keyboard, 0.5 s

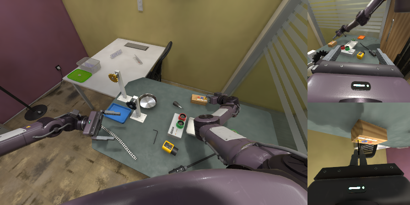R 419 657 579, -23 58 78, -95 2 -30, 5. L -180 486 245, 100 8 -4, -5 9 -99, 110. Base. Head -11 52. Camera 748, 0 79 62, 100 0 0

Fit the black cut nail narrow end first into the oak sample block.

R> f12 s1 x5
